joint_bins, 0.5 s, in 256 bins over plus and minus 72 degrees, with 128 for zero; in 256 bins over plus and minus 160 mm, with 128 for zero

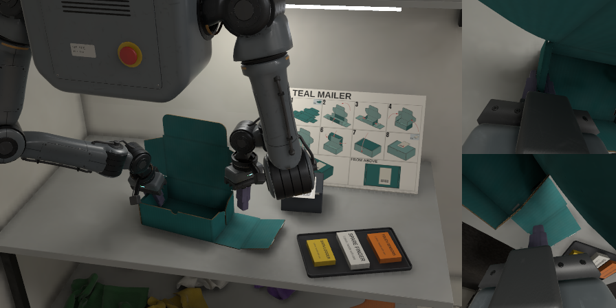R joints -9 15 -20 98 -70 -75 38, 272 -142 97, -3 5 -100, 81 -59 -5, 0. L joints -15 20 -40 91 13 -47 28, 315 141 30, 39 -4 -92, -10 -100 1, 14. Torso joints 668. Base. Camera -949 -537 994, 82 28 -50, 31 -95 -3

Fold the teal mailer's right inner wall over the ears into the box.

110 128 163 126 144 145 153 0 128 128 128 128 128 128 128 0 128 128 128 128
